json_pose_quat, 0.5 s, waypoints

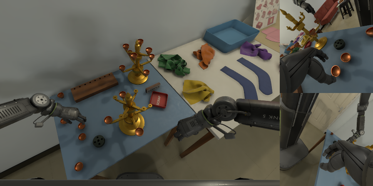R 294 -180 182, 0 0 -100, -26 97 0, 20, tips 13 23 105, 20 56 105, 5 56 106, -8 34 55, -18 33 50. L 398 329 81, -1 -1 -100, -4 100 -1, 55, tips 13 -6 105, 20 -73 106, 5 -73 106, -8 -33 56, -18 -32 50. Base. Head 0 54. Camera 127 1 728, 58 0 -81, 0 -100 0
{"right": {"position": [0.294, -0.180, 0.182], "rotation": [0.002, -0.132, 0.991, -0.001], "gripper": 0.020, "thumb": [0.013, 0.023, 0.105], "index": [0.020, 0.056, 0.105], "middle": [0.005, 0.056, 0.106], "ring": [-0.008, 0.034, 0.055], "little": [-0.018, 0.033, 0.050]}, "left": {"position": [0.398, 0.329, 0.081], "rotation": [0.003, 0.018, -1.000, 0.005], "gripper": 0.055, "thumb": [0.013, -0.006, 0.105], "index": [0.020, -0.073, 0.106], "middle": [0.005, -0.073, 0.106], "ring": [-0.008, -0.033, 0.056], "little": [-0.018, -0.032, 0.050]}, "base": [0.000, 0.000, 0.000], "head": [0.001, 0.950]}

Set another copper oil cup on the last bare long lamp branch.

{"right": {"position": [0.293, -0.181, 0.182], "gripper": 0.021, "middle": [0.005, 0.056, 0.105]}, "left": {"position": [0.401, 0.328, 0.022], "rotation": [-0.001, 0.014, -1.000, 0.001], "index": [0.020, -0.073, 0.105], "little": [-0.018, -0.033, 0.049]}, "head": [0.003, 0.949]}
